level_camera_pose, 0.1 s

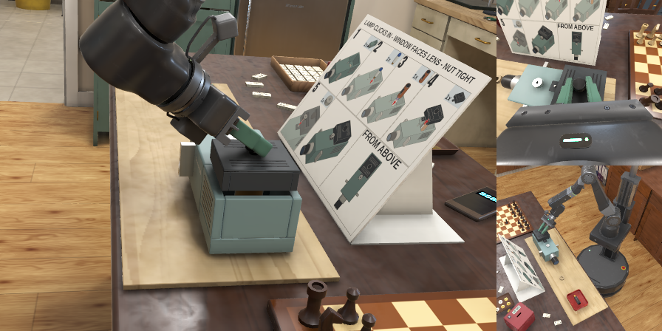R 43 288 701, 71 59 40, 49 0 -87, 25. Base. Camera 443, 5 42 91, 99 -12 0
R511572425571559540549500413025 B500500500

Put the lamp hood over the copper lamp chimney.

R511574425571559540549500413012
